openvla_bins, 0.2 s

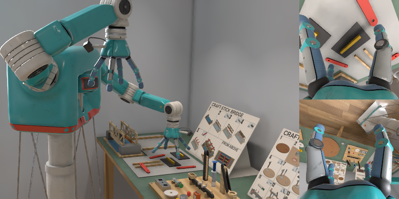R -97 -45 1076, -2 98 18, 13 -18 98, 126, tips 0 -73 123, 72 0 123, 0 72 123, -72 0 123. L 106 254 1826, -3 98 18, 37 18 -91, 126, tips 0 73 123, 93 0 111, 0 -73 123, -96 0 109. Base. Camera 633, 2 -98 -18

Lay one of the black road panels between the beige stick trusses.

128 128 128 128 128 128 255 128 128 128 128 128 128 128 128 128 128 128 128 128 129 128 128 128 128 247 128 121 128 128 128 128 128 135 128 128 128 128 128 128 128
